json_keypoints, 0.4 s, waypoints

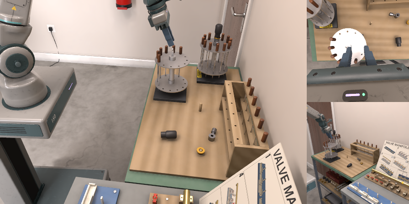R 577 174 278, 39 -2 -92, -4 -100 0, 30. Camera 553 -733 691, -4 79 -61, 100 5 0
{"arm": {"points": [530.0, 176.4, 388.5, 577.5, 199.2, 277.9, 575.7, 149.4, 278.0]}}

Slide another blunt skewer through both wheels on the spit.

{"arm": {"points": [665.2, 129.4, 350.2, 732.0, 144.1, 248.5, 724.3, 94.9, 248.5]}}
